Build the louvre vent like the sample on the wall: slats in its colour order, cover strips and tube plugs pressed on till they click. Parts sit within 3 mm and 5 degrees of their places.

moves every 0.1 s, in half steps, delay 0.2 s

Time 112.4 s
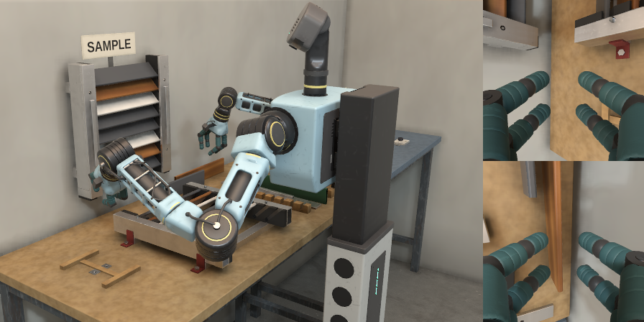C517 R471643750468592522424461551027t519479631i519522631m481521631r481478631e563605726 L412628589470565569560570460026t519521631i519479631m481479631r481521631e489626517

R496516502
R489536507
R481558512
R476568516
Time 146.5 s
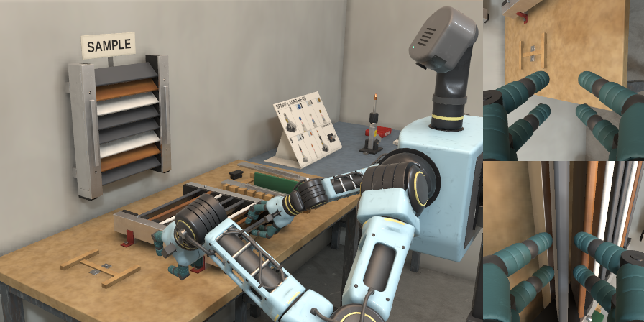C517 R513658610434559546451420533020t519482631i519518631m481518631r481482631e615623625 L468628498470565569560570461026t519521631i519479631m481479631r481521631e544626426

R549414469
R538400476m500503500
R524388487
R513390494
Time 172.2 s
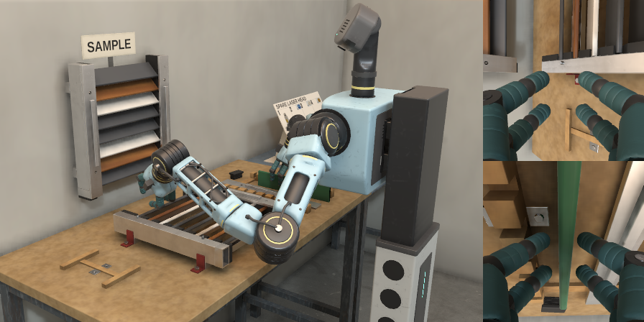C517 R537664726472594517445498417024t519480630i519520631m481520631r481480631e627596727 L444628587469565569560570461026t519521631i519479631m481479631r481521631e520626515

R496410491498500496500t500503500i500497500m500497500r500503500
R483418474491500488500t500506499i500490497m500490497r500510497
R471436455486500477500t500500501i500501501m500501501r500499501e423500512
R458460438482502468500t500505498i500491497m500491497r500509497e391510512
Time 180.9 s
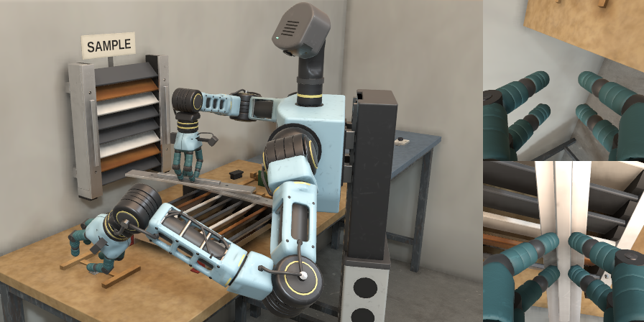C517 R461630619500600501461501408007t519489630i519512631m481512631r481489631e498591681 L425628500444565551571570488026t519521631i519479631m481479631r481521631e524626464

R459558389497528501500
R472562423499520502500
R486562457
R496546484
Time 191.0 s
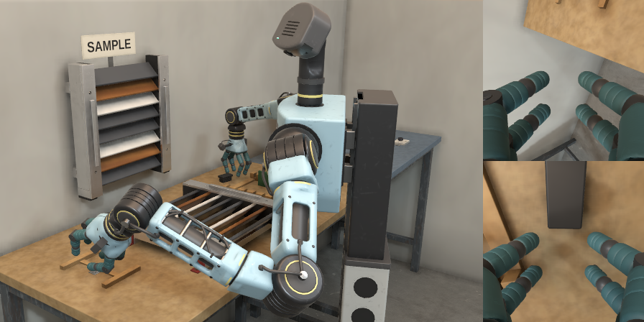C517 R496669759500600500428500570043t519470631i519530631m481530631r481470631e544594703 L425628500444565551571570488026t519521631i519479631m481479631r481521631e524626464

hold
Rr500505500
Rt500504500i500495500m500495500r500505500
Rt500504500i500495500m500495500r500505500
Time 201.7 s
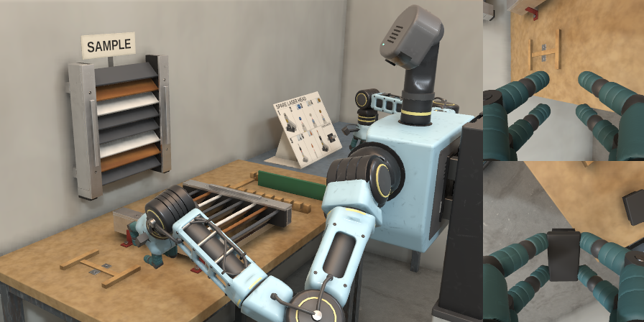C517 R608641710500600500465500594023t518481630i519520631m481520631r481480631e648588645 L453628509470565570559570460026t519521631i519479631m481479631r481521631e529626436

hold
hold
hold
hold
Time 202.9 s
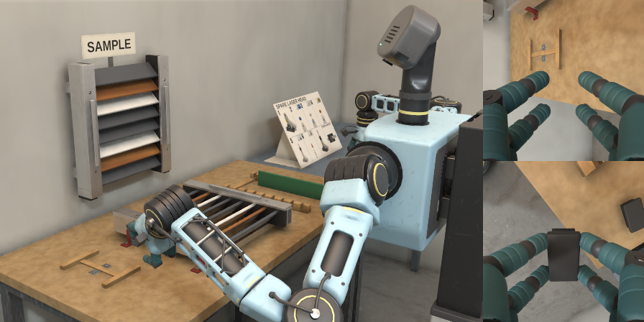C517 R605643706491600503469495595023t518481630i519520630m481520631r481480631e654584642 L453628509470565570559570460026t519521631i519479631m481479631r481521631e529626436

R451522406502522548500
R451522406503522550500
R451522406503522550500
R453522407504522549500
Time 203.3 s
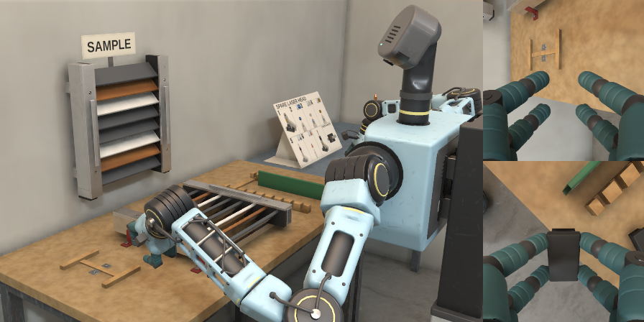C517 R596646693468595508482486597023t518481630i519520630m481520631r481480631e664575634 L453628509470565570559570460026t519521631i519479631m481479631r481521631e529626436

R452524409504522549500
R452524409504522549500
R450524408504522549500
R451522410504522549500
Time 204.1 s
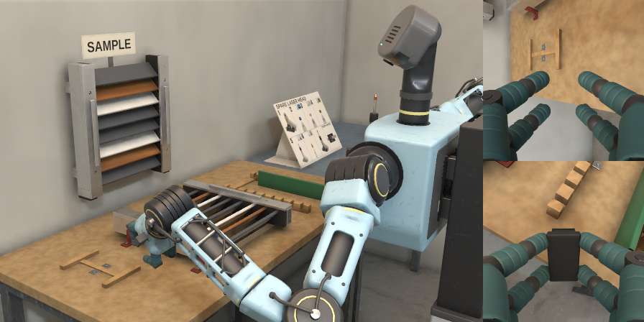C517 R580653666430567525514479597023t518481630i519520630m481520631r481480631e669566627 L453628509470565570559570460026t519521631i519479631m481479631r481521631e529626436

R448524408505522547500
R450524412505522547500
R452524413505522547500
R451524410505522547500
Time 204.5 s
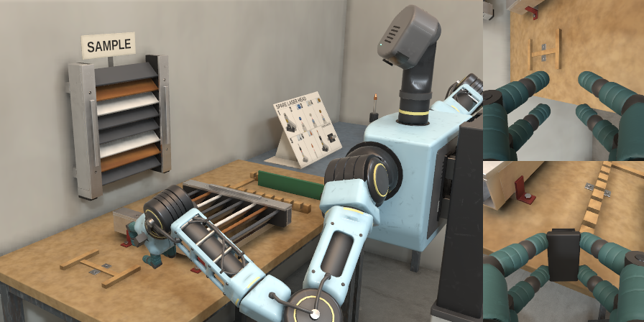C517 R571657652418546534530483594023t518481630i519520630m481520631r481480631e663572634 L453628509470565570559570460026t519521631i519479631m481479631r481521631e529626436

R450524412506522545500
R450526412506522545500
R448524411507522546500
R445524416506522545500t500522491i499464479r499536479
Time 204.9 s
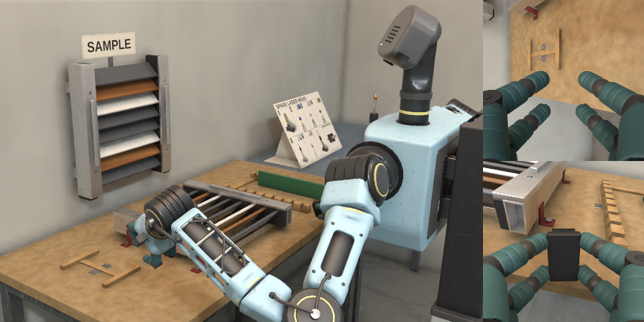C517 R562661638414524545544489589023t518481630i519520630m481520631r481480631e657593640 L453628509470565570559570460026t519521631i519479631m481479631r481521631e529626436

R442522426505520543500
R440516457502514532500
R443508490
R458502508499504509500
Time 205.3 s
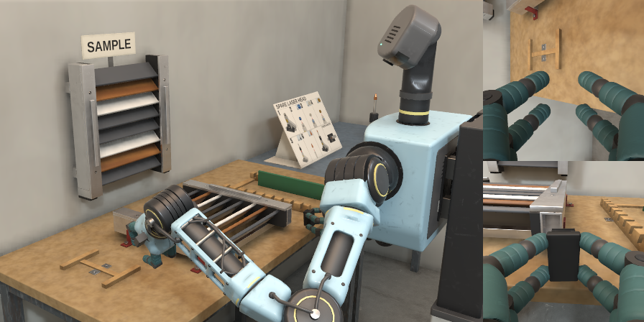C517 R553664627417503555555498584023t518481630i519520630m481520631r481480631e646617636 L453628509470565570559570460026t519521631i519479631m481479631r481521631e529626436

hold
hold
R499498502500500500500
hold
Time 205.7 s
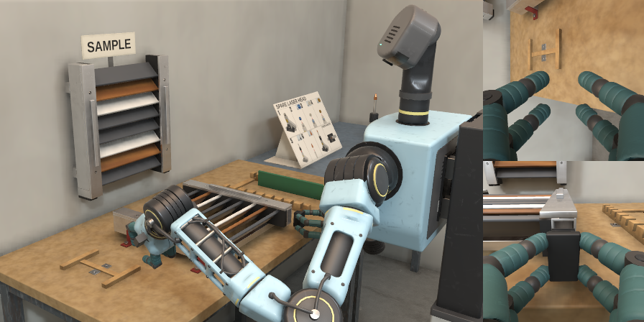C517 R548664628417500556556500583023t518481630i519520630m481520631r481480631e643620635 L453628509470565570559570460026t519521631i519479631m481479631r481521631e529626436

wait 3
R503500499
R502500501
hold
R502500501
Ri499464479m499463478r499537478
hold
hold
R492500505502500501500
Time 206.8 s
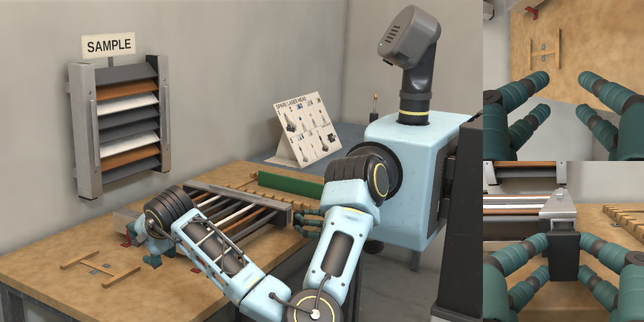C517 R548664629417500556556500583023t518480630i519520630m481520631r481480631e643620635 L453628509470565570559570460026t519521631i519479631m481479631r481521631e529626436

R484500511
R476500516502502501500
R476498516502502501500
R479498515
R483498513
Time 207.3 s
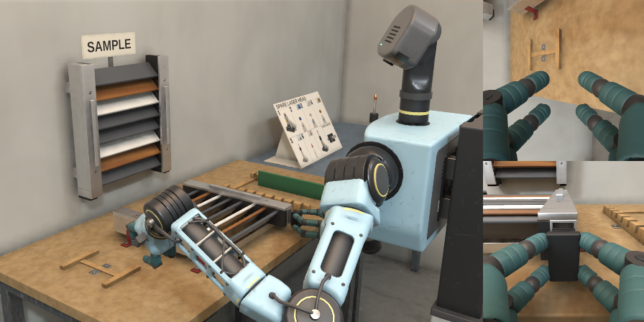C517 R545664630418499557557500582023t518480630i519520630m481520631r481480631e641621635 L453628509470565570559570460026t519521631i519479631m481479631r481521631e529626436

R484498511
R484500511
hold
R488500509
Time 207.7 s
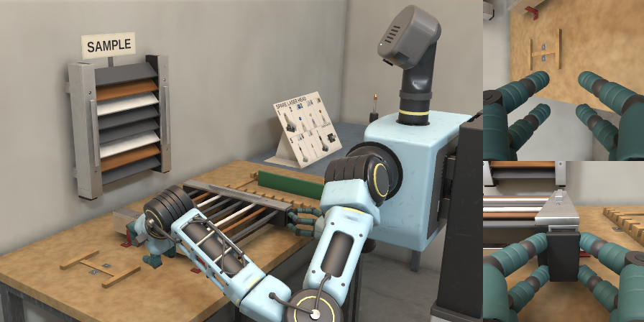C517 R542664632418499557557499582023t518480630i519520630m481520631r481480631e640622635 L453628509470565570559570460026t519521631i519479631m481479631r481521631e529626436

hold
hold
Rt500517494i499471486m499471486r499529486
Rt500506499i500490497m500489497r500510497
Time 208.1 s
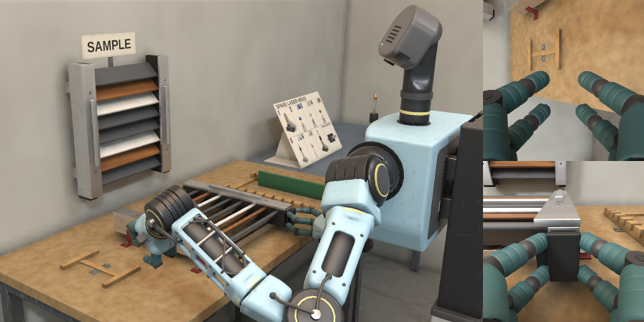C517 R541664633418499557557499582023t518480630i519520630m481520631r481480630e640622635 L454628509470565570559570460026t519521631i519479631m481479631r481521631e529626436

Rt500499500i500501500m500501500r500499500
Rt500497500i500503500m500503500r500497500
Rr500497500
Rt500498500
R498498503r500497501
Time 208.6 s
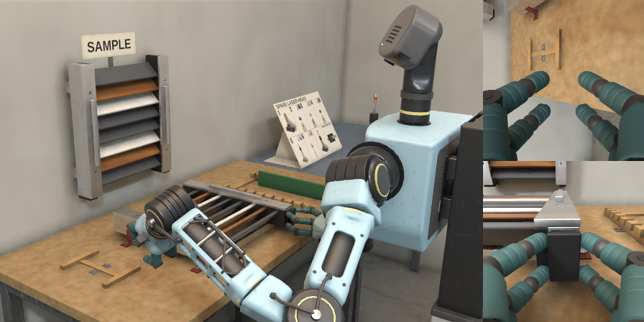C517 R541664633418499557557499582029t518478630i519523631m481523631r481479630e640622635 L453628509470565570559570460026t519521631i519479631m481479631r481521631e529626436

R508498498500500500500
R518498490t500498500r500496501
R528498484498498499500t500499500
R533498480i500501500m500501500
R526498483m500502500
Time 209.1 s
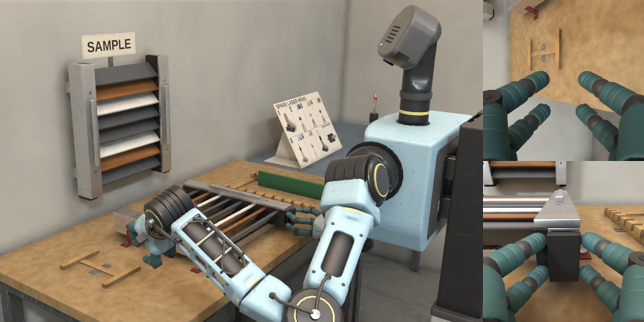C517 R542664632418499557557499582031t518476630i519524630m481523631r481477630e641621635 L453628509470565570559570460026t519521631i519479631m481479631r481521631e529626436

Rt500499501
Ri500501500
Rt500503501i500496501m500495500r500504501
R503498499t500504500m500495500
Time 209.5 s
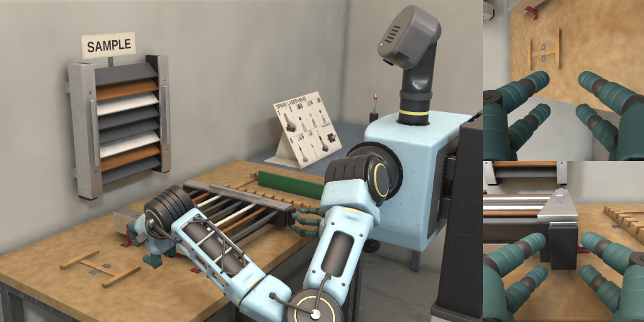C517 R546664630417500556556500583032t518476631i519524631m481525631r481475631e643621635 L453628509470565570559570460026t519521631i519479631m481479631r481521631e529626436

Rt500505500r500504500
Rt500505500i500495500m500495500r500505500
Rt500505500i500494500m500496500r500505500
Rt500505500i500494500m500495500r500505500
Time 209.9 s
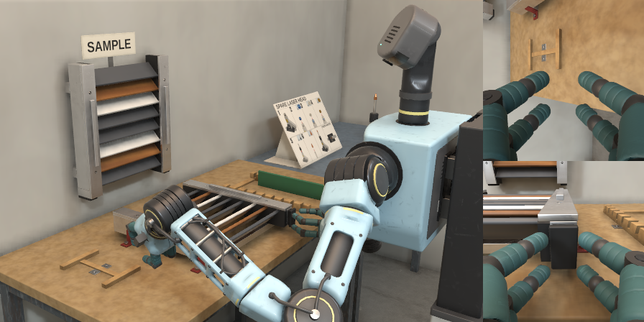C517 R546664630417500556556500583025t518480631i519521631m481521631r481479631e643620635 L453628509470565570559570460026t519521631i519479631m481479631r481521631e529626436

Rt500505500i500494500m500495500r500505500
Rt500505500i500494500m500496500r500505500
Rt500505500i500494500m500495500r500505500
Rt500505500i500494500m500496500r500505500
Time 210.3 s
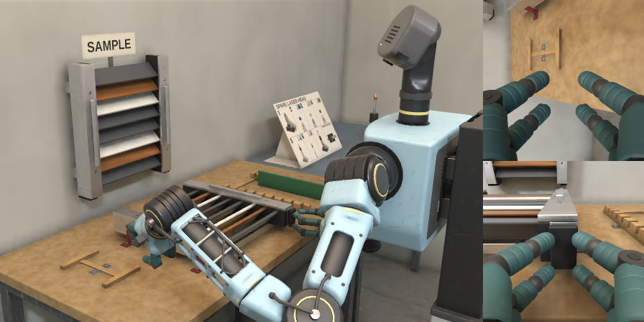C517 R546664630417500556556500583012t518486631i519514631m481515631r481485631e643620635 L453628509470565570559570460026t519521631i519479631m481479631r481521631e529626436

Rt500505500i500494500m500496500r500505500
Rt500505500i500494500m500495500r500505500
R500500500t500505500r500505500
R495500504m500495500r500505500e491498504
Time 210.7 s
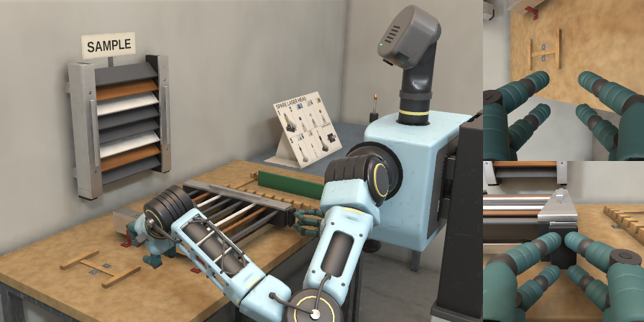C517 R546664630417500556556500583000t518492631i519507631m481511631r481490631e643620635 L453628509470565570559570460026t519521631i519479631m481479631r481521631e529626436

R490500508t500502500i500497499m500499500r500501500
R487500511t500505498i500492497m500495498r500506498
R484500511
R483498513t500509496i500487494m500489495r500511495
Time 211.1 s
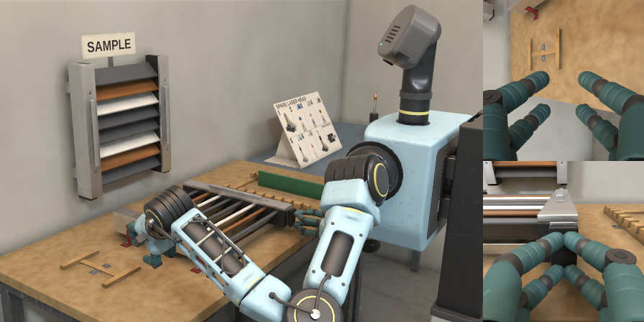C517 R545664631417500556556500583000t518494632i519507632m481508631r481493632e641620636 L453628509470565570559570460026t519521631i519479631m481479631r481521631e529626436

R476498516t500517490i500473483m500476486r500524485
R472498520t500525483i500462471m500466474r500535473
R469500521t500525483i500462471m500466474r500535473
R471500522t500524484r500534474
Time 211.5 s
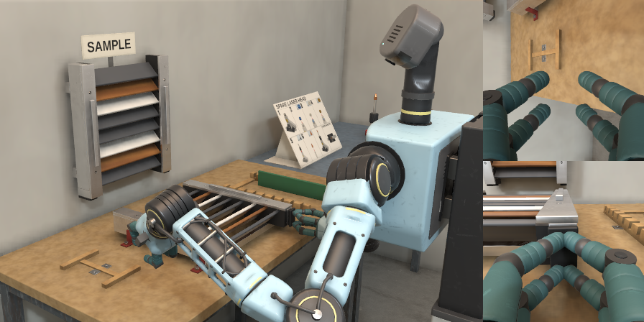C517 R544664631417500556556500583000t518496631i519506632m481506630r481495630e641621636 L454628509470565570559570460026t519521631i519479631m481479631r481521631e529626436

R473500519
R488500509i500464472
R496500502
R497500501
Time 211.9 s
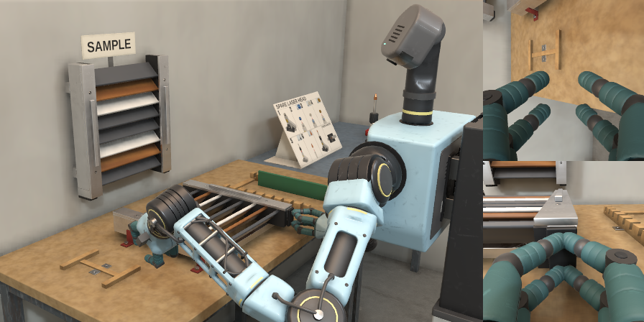C517 R543664632417499556556500583000t518496630i519505631m481505630r481496630e640621636 L454628509470565570559570460026t519521631i519479631m481479631r481521631e529626436

R497500501
hold
hold
R510500492
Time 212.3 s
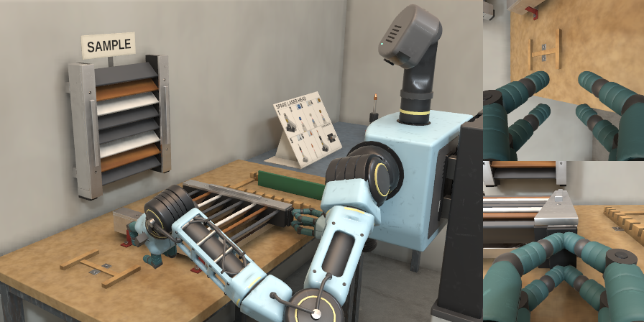C517 R543664632417499556556500583000t518496630i519505631m481505630r481496630e641621636 L453628509470565570559570460026t519521631i519479631m481479631r481521631e529626436

R525500482
R546500469
R561498460t500521487i500467476m500470479r500530478
R563498461t500512492i500478485m500480487r500520486
R553498466t500494498i500500496m500501497r500499497
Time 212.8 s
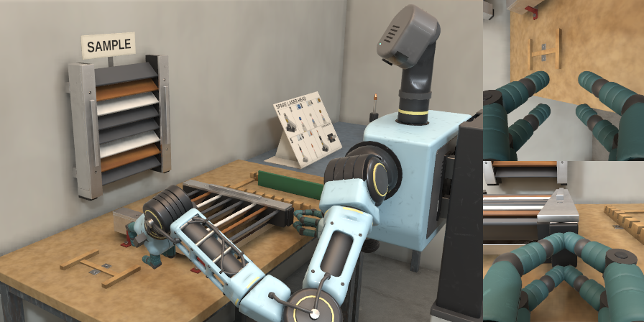C517 R547664629417500556556500583000t518496630i519505631m481505630r481496630e643620635 L453628509470565570559570460026t519521631i519479631m481479631r481521631e529626436

R534500478t500482501i500516500m500517501r500483501
Rt500481501i500519501m500518501r500481501
Rt500487502i500516502m500515502r500484502
Ri500508501m500507501r500492501
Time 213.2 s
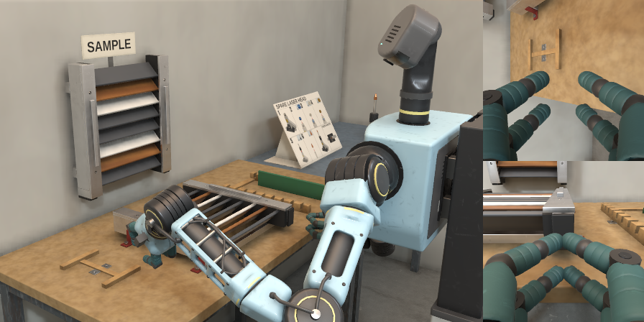C517 R555664624417500556556500583010t518486630i519511630m481512630r481488630e646619634 L453628509470565570559570460026t519521631i519479631m481479631r481521631e529626436

Ri500502500r500498500
Rt500501500
Rm500499500r500501500
Ri500499500m500499500 B501496498
B503488494
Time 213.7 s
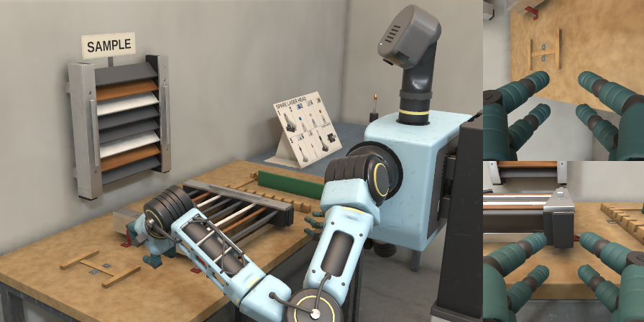C517 R555664624417500556556500583029t518477631i519523631m481523631r481477631e646619634 L453628509470565570559570460026t519521631i519479631m481479631r481521631e529626436

B505479490
Rt500501500i500499500m500499500r500501500 B506470485
B507462481
B509455478
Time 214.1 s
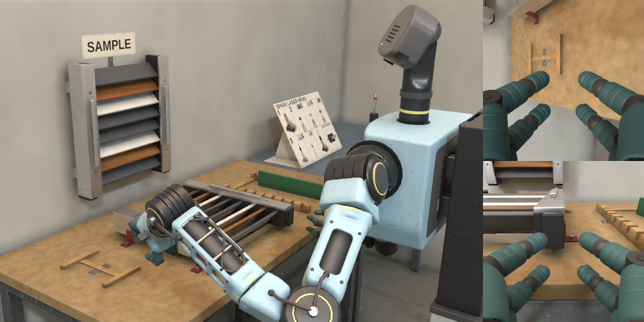C517 R559664630418500558558499582028t518478631i519522631m481522631r481478631e653619640 L455628517472565570559570459026t519521631i519479631m481479631r481521631e530626446

B511449475
B512443472
B512438469
B512434467
